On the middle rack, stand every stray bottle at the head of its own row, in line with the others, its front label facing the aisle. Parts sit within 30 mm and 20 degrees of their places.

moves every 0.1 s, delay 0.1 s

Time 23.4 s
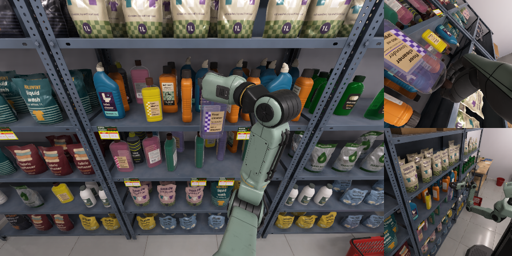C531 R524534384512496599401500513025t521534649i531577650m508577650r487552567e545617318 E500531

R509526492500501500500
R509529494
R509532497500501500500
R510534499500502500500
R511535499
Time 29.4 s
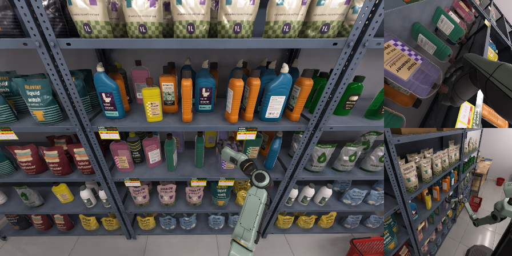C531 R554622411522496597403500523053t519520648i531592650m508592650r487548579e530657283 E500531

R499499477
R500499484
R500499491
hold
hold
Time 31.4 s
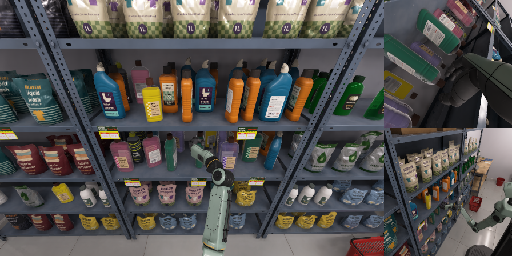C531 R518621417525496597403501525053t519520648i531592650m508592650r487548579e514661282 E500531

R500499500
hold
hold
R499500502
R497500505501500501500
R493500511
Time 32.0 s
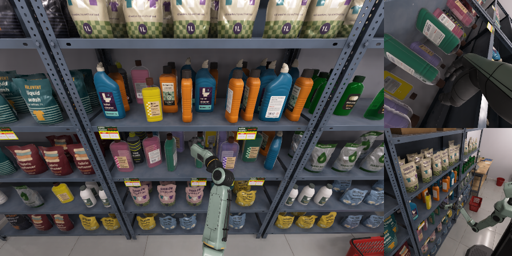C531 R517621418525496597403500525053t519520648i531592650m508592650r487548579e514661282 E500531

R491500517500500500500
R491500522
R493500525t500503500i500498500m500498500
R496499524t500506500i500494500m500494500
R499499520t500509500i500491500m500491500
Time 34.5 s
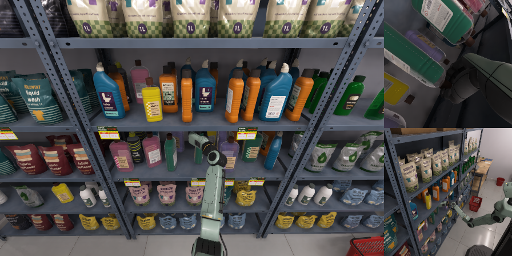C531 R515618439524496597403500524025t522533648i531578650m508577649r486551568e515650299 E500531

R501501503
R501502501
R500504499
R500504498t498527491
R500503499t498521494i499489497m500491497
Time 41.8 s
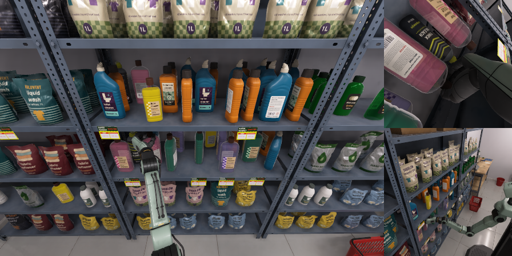C531 R441621433524496597403500524027t520533648i531579650m508579650r487548579e483652295 E500531

Rt503527491i498484495m499486494r500500496
R500499500m500486495
R500496500r500500497
R501493500r500501497
R501491498
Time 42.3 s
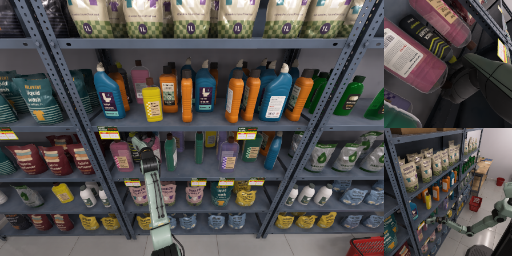C531 R441621432524496597403500524025t520534648i531578650m508578649r487548573e483652295 E500531

R501490495t501526491r500501497
R500490490
R501493485t499526491r500501497
R502494480
R503495474
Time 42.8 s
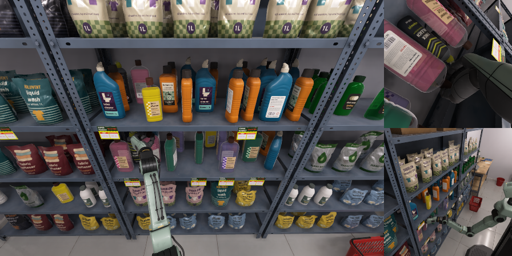C531 R441619429524496597403500524025t522534648i531578650m509577649r487550569e483653293 E500531

R505496468r499501499
R508497465
R512497463
R515497463500501500500
R518497466
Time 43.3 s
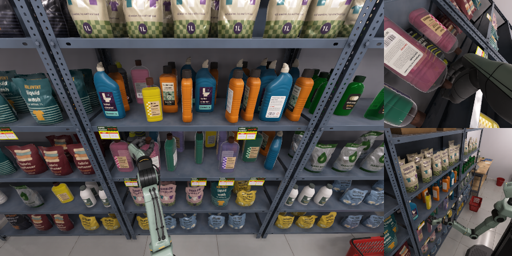C531 R445618411524496597403500524025t522534648i531578650m509578649r486551567e487661280 E500531

R522497470501502500500t498526491
R527497477
R532497484
R536498492
R539498499
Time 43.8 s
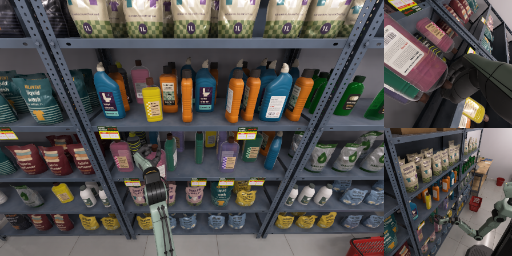C531 R457618397525496597403500525025t521534648i531578650m509578649r486551567e493666268 E500531

R541497505
R541498511
R539498516
R537498519
R532497521500500500500
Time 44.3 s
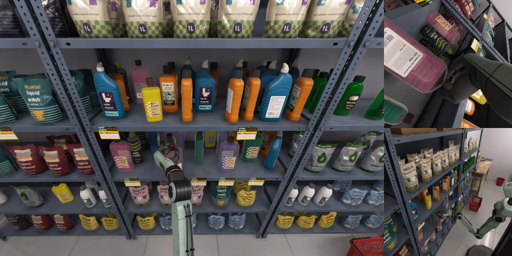C531 R479618401526496597403500526025t521533648i531578650m509578649r486551567e500666269 E500531

R527497521
R522497519
R517498516t498526492i498485496
R511498512
R507498509501499500500
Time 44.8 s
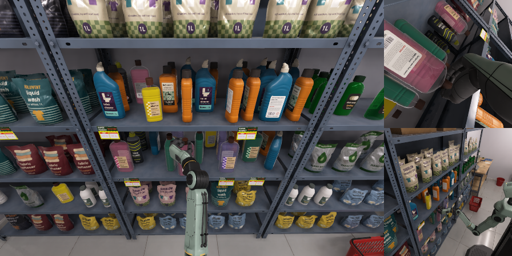C531 R493618412525496597403500525025t521533648i531578650m509578649r486551567e505663278 E500531

R504499506
R502502503500500500500
R501503501
R500503499
R500504499
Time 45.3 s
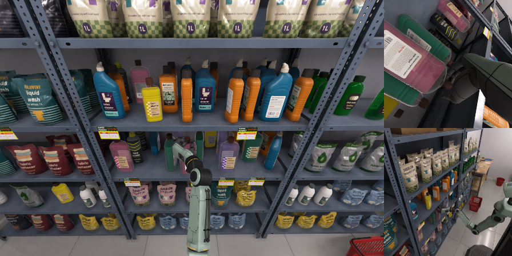C531 R496619416524496597403500525025t520533648i531578650m509578649r486551567e506662280 E500531

R500504499t499520494i499489497m499490496
Rt499507498i500496499m500497499
Rt501500500i500501500m500501500
Rt501500500
Rt500499500i499501500m500501500
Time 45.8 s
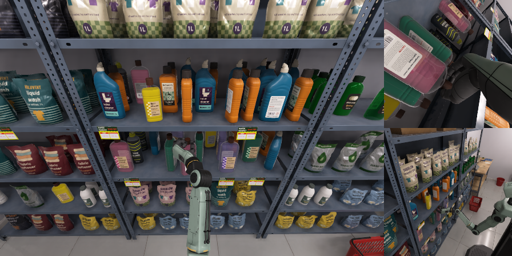C531 R496621416525496597403500525028t520532648i532578650m509578650r486551567e506663279 E500531

Ri500501500m500501500
Rt500498500i500503500m500503500
Rt500497500i500504500m500504500
Ri500503500m500503500
Rt500499500i500502500r500499504
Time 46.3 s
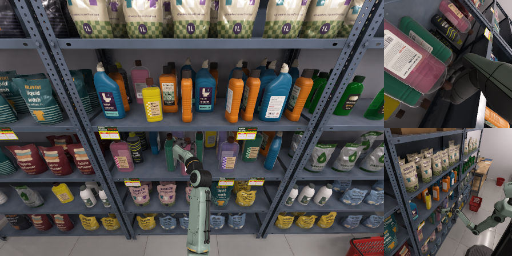C531 R496621416525496597403500525034t520529648i531582650m509582650r486551567e506663279 E500531

Ri500502500m500501500r501497507
Rt499496500i500505500m499505500r501498509
Rt499493500i499508500m499508500r500499507
Rt500493500m499508500r500500505
hold
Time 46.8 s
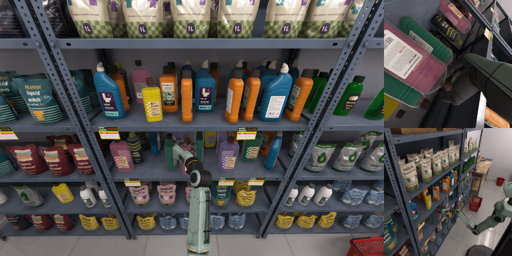C531 R496621416525496597403500525044t520525648i531588650m508588650r487549576e506663279 E500531

Rt500498500r500500502
hold
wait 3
R499500497
R499500493
R497500487
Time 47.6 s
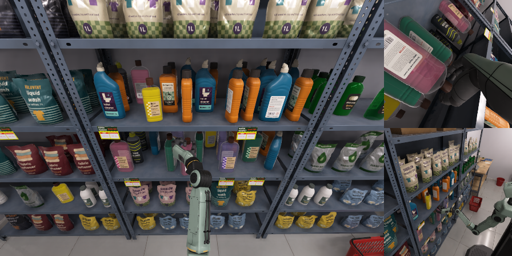C531 R496621415525496597403500525053t520520648i530592650m508593650r486549580e505663279 E500531

R496501482
R496501478
R496500475
R496500474
R498499476
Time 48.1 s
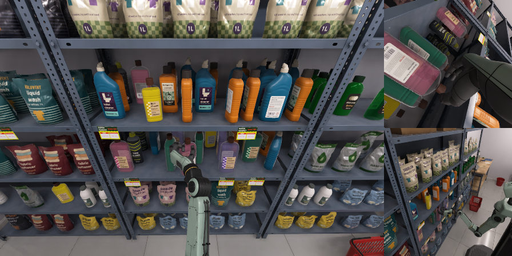C531 R494622405525496597403500525053t519520648i530592650m508593650r486549580e505666270 E500531

R499499484
R500499492
R500500497
hold
hold
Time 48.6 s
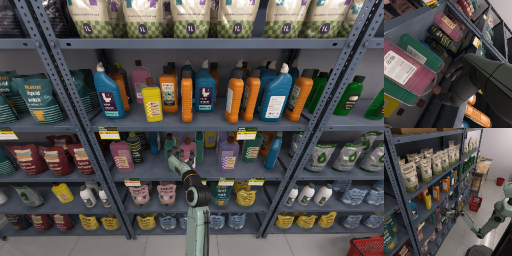C531 R493621397525496597403500525053t519520648i530592650m508593650r486549580e504668264 E500531

R500500499
R500500497 B502500500
R500500494 B506500500
R500500492 B509500500
R500501491 B511500500
R500501490 B511500500
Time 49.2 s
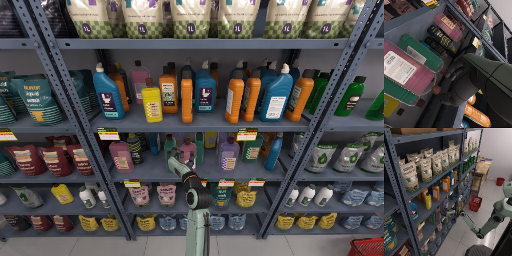C531 R493621394525496597403500525053t519520648i530592650m508593650r486549580e504668262 E500531

R500500490 B510500500
R500499492 B508500500
B505500500
R500500499
R500499499
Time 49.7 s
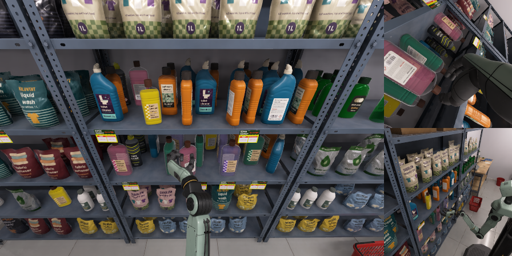C531 R493621390525496597403500525053t519520648i530592650m508593650r486549580e504669257 E500531

hold
hold
hold
R498500502
R494500503
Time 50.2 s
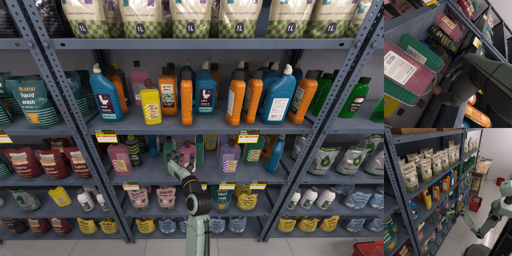C531 R493621390525496597403500525053t519520648i530592650m508593650r486549580e504669257 E500531

R488500508
R482500513
R476501517500499500500
R472500519
R474500517
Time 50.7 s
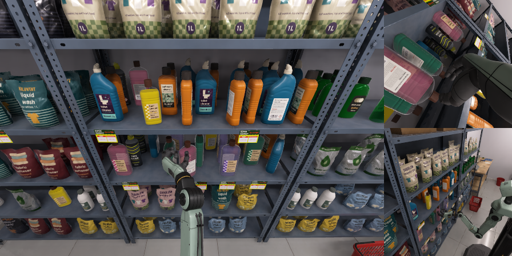C531 R485621395524496597403500524053t519520648i530592650m508593650r486549580e502668262 E500531

R479500514
R487500509
R493499505
hold
hold
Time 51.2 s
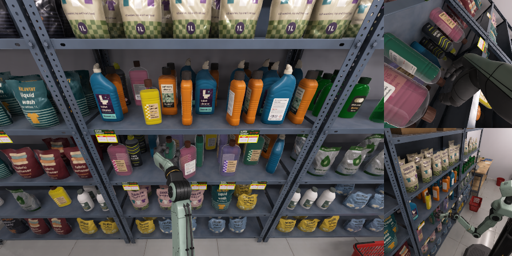C531 R475621402524496597403500524053t519520648i530592650m508593650r486549580e499666268 E500531

hold
R498500502
R496500505
R492500510
R489500515
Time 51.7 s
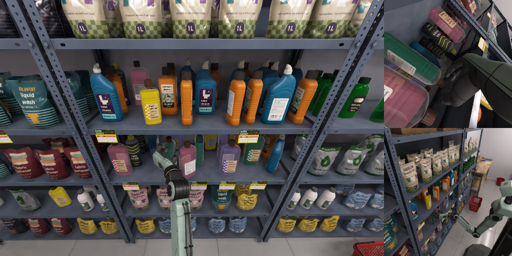C531 R474621404524496597403500524053t519520648i530592650m508593650r486549580e499666270 E500531

R489500521
R491500525t500502500i500497500m500498500
R495499524t500506500i500494500m500495500
R499499520t500509500i500491500m500491500
R501499514t500511500i500489500m500490500
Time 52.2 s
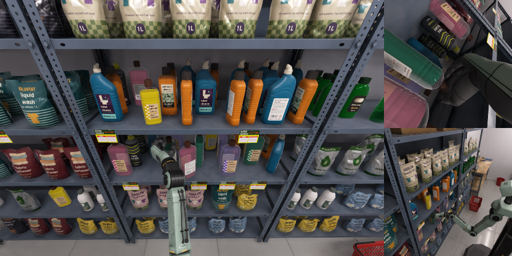C531 R469621416524496597403500524046t520524649i530588650m508589650r486549580e496663279 E500531

R501500507499501500500t500510500i500489500m500489500
R501500503t500510500i500493499m500490500
R500500500500500500500t500497500i500498499m500495500
Rt500504499i500495499m500498499
Rt501516495i499490497m500494496r500500497
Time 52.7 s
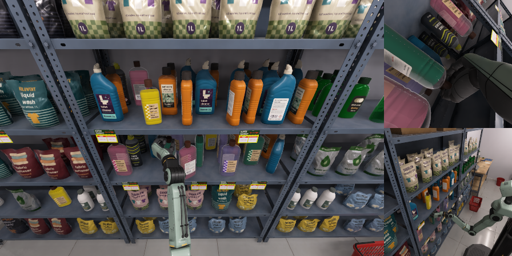C531 R470621419525496597403500525029t519530649i531578650m508578651r486549580e496661283 E500531

Rt503528492i498486496m500489495
Rt503529490i498485495m500488494r500500496
R501499500t503529491i498484495m499487495r500500497
R500496500r500500497
R500493500t503528491r500500497
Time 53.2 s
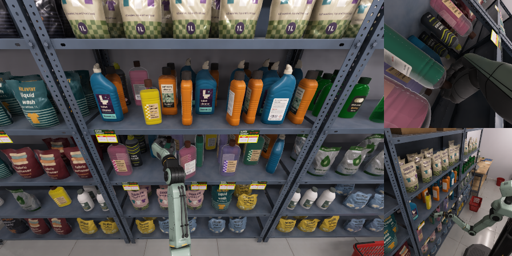C531 R470621419525496597403500525025t520533648i531577650m508577649r486549575e496661282 E500531

R500491501r500501497
R501489501501501500500
R504490502501502500500m500489496r500501497
R506493504501503500500
R507495506501503500500t499529490r500501497
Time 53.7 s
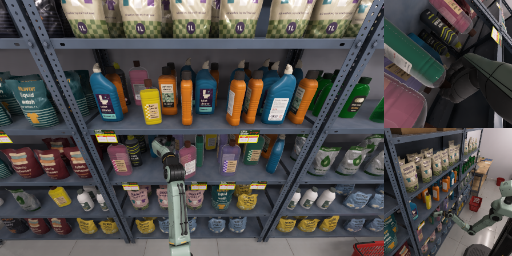C531 R471618420527497596404500527024t523533649i531577650m508576649r486550570e496660284 E500531

R508495507501504500500
R508496507501504501500
R507497506500504500500
R507498505500504500500
R506498505501503500500
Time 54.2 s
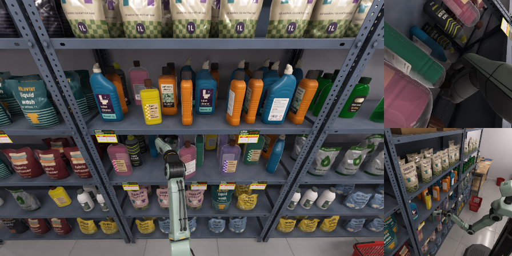C531 R475618424534497594406500534024t522533649i531577650m509576649r486551568e496659287 E500531

R504500503501502500500
R503501501
R501503500500501500500
R501503499
R500503498
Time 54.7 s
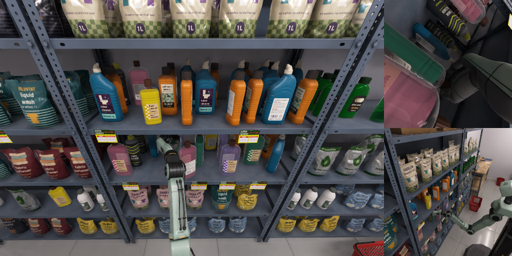C531 R477620426537496593407500537024t522533649i531577650m509576649r486551568e495658287 E500531

R500504499t499522494i498488497m499492497r500501499
R498503500t500507498i499496499m500497499r500500499
R496503501t501500500i501500500m501500500r500499500
Rt501499500i500501500m500501500r500499501
R499502501r500500501
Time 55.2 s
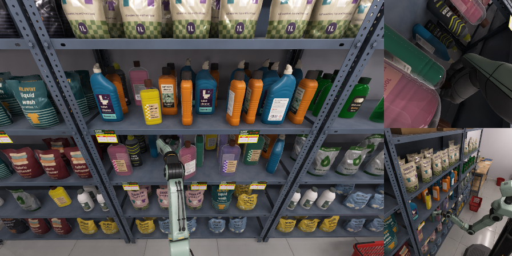C531 R476621426537496593407500537027t520531649i532578650m509578650r486551568e495659287 E500531

Rt501500500i500501500m500501500
Rt501498500i500503500m500502500
Rt501494499i500508499m500507499r500499503
Rt500491499i499511499m499511499r500499506
Rt499490500i499511500m499512500r500498508
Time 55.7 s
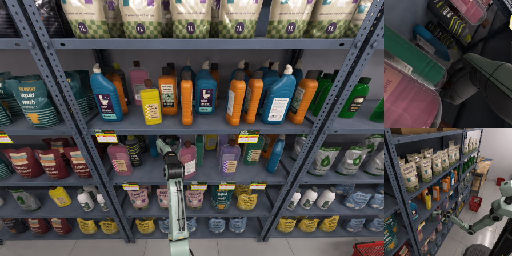C531 R476621426537496593407500537037t521527648i531584650m509583649r486550570e495659287 E500531

Rt498494500m500507500r500499507
Rr500499505
hold
Rm500500501
Rr500500501
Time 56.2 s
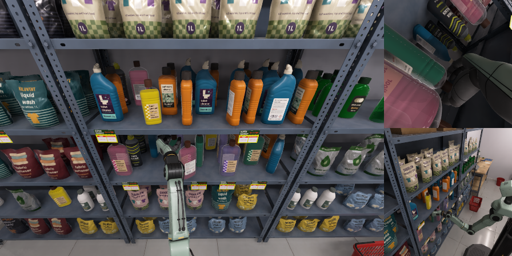C531 R476621426537496593407500537053t520520648i530593650m509592649r486548579e495659287 E500531

Rt500500501
hold
hold
R499500498
R498500494
R496500487
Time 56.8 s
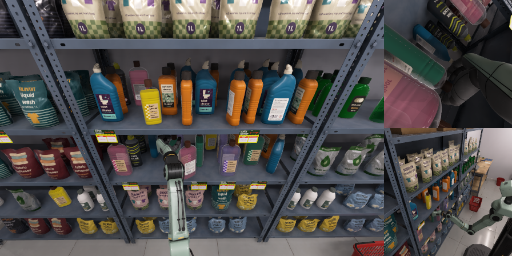C531 R476621426537496593407500537053t520520649i530593650m508592650r486548580e495659287 E500531

R495500481
R494501475
R494500472
R495500474
R497500478
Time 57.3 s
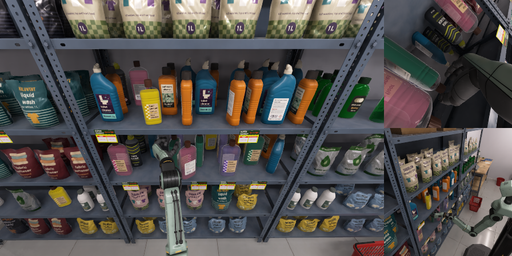C531 R473622415536496593407500536053t520520649i530593650m508592650r486548580e495663278 E500531

R498500485
R499499492
hold
R500500500
hold
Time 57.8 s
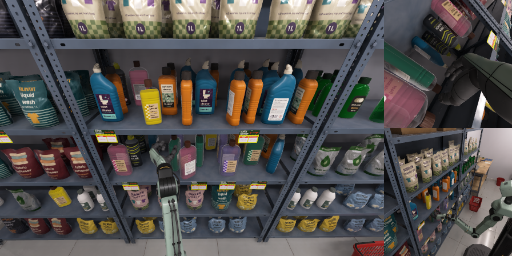C531 R472622407537496593407500537053t520520649i530593650m508592650r486548580e495665272 E500531

hold
R500500499
R500500498 B501500500
R500500497 B503500500
R500500496 B505500500
R500500495 B506500500
R500500493 B507500500
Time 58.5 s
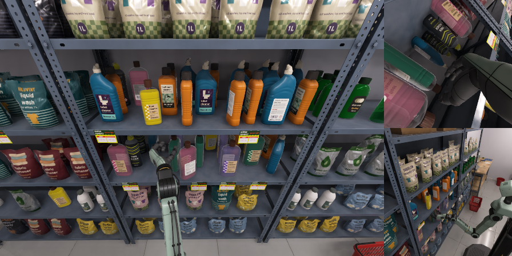C531 R472621406537496593407500537053t520520649i530593650m508592650r486548580e495665271 E500531

R500500491 B508500500
R500500490 B510500500
R500500490 B511500500
R500500489 B512500500
R500501487 B513500500
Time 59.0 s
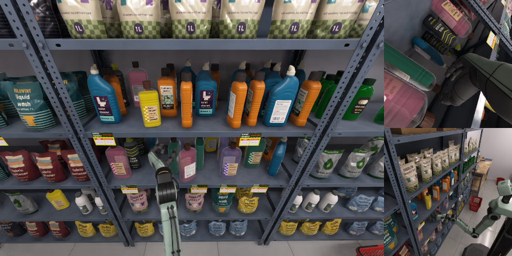C531 R472621401537496593407500537053t520520649i530593650m508592650r486548580e496667267 E500531

R500500486 B514500500
R500500486 B514500499
R500500485 B515500499
R500500485 B515500500
R500500484 B516500500
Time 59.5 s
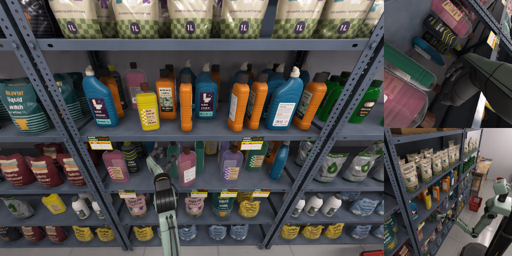C531 R472621393537496593407500537053t520520649i530593650m508592650r486548580e497668261 E500531

R500500484 B516500500
R501500484 B516500500
R500500484 B516500500
R500500484 B516500500
R500499485 B516500500
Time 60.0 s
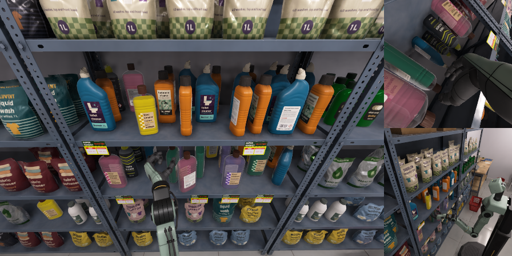C531 R472622384537496593407500537053t520520649i530593650m508592650r486548580e498670253 E500531

R500500485 B516500500
R500500486 B515500500
R500500486 B514500500
R500500486 B513500500
R500500488 B512500499
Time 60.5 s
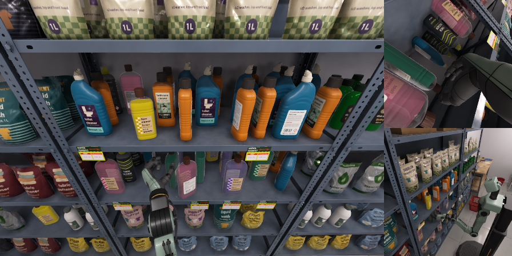C531 R472622375537496593407500537053t520520649i530593650m508592650r486548580e500671246 E500531

R500500490 B511500499
R500499490 B510500500
R500500491 B509500500
R500500492 B508500500
R500500494 B506500500
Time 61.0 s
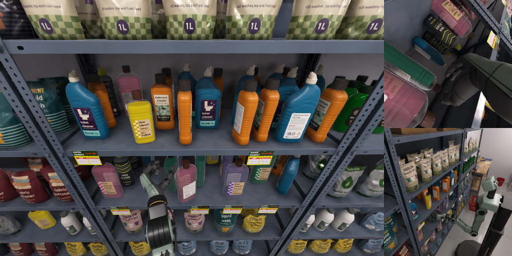C531 R472622370537496593407500537053t520520649i530593650m508592650r486548580e502671241 E500531

R500500495 B505500500
R500500496 B504500500
R500500498
hold
hold
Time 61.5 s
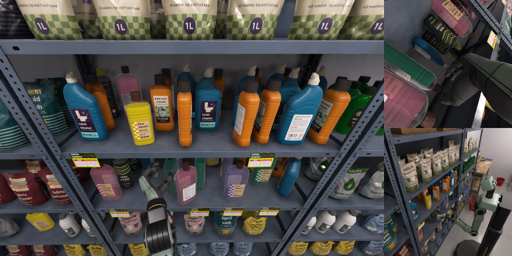C531 R472622367537496593407500537053t520520649i530593650m508592650r486548580e503671238 E500531

R498500499500499500500
R495500500501497500500
R489501500501494499500
R482501499502492499500
R475501498503488499500
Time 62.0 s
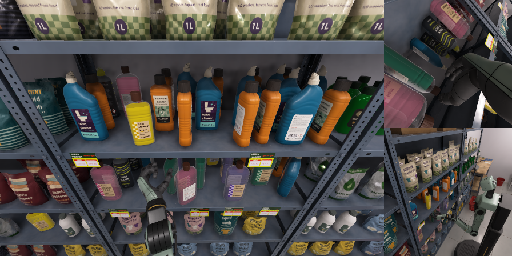C531 R469622367532495595405500532053t520520649i530593650m508592650r486548580e503671238 E500531

R470502498503485499500
R467502499503484500500
R466501499504483500500
R465502499504482500500
R465502499504482500500
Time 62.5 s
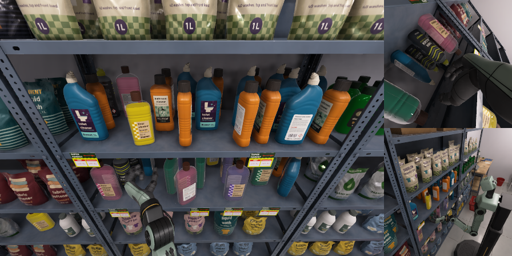C531 R451622366506489599400500506053t520520649i530593650m508592650r486548580e502671240 E500531

R466502499504482500500
R466502499504482500500
R465501500504482501500
R465501500504482501500
R466502500504483501500
